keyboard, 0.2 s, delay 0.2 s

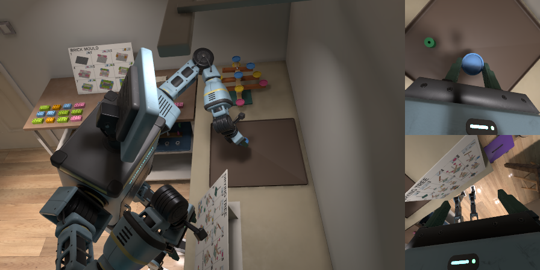R -164 871 367, 0 100 0, -40 0 -92, 110. L 50 1161 954, 40 89 23, 47 1 -88, 46. Base. Camera 1274, -9 75 66, 99 12 0

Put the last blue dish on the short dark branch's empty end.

L> r10 w38 x7
